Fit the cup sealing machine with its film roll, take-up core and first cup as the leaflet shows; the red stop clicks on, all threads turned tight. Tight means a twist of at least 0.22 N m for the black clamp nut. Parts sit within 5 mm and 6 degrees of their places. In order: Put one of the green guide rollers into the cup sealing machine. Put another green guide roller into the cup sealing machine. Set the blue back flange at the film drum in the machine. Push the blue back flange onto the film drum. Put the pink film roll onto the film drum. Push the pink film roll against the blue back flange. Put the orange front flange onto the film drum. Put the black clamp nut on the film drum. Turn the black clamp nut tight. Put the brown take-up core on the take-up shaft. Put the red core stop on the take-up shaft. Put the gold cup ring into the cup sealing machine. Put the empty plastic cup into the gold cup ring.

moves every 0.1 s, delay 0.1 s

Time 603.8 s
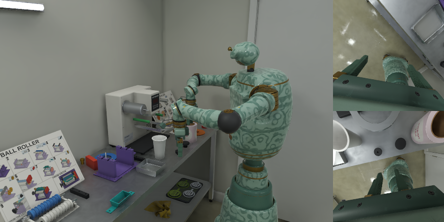C517 R534643648499600500550501587033e552583719 L512643548500600500497500600110e559586492

hold
R500500500500500499500e498503500 Le499502499
L501501500
hold
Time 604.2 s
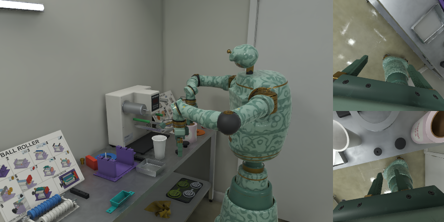C517 R535644648500600500550500587033e551584719 L512644548500600500497500600110e558587492

hold
hold
hold
B501501500
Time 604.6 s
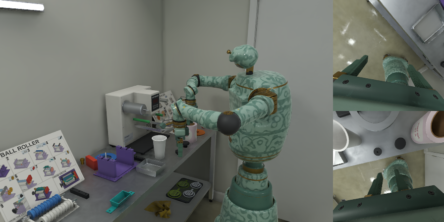C517 R534643648500600500550500587033e551584719 L512644548500600500497500600110e558588492

B502502501
B504504502
B507506503
B509508504
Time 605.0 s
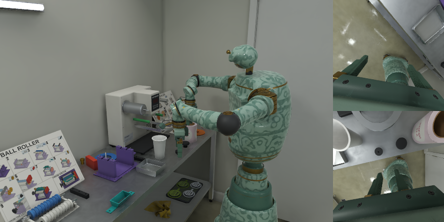C517 R533643647500600500550500587033e549584718 L512644546500600500496500600110e557588491

B510510504
B512512505
B514514506
B516516507
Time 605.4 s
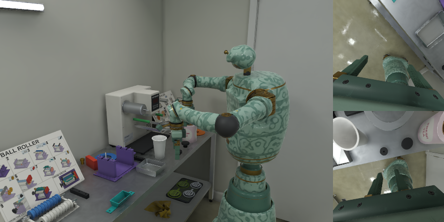C517 R528643641500600500548500587033e544584713 L508644540500600500495500600110e555588486

B518517507
B519518508
B520520509
B522522510
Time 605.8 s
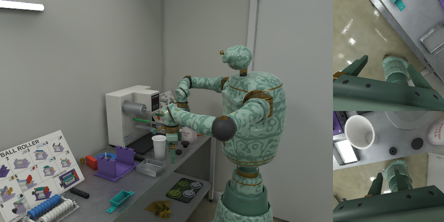C517 R520644631500600500547500589033e534584703 L502644530500600500493500600110e550588477

B524523510
B524524510
B525525511
B526525511
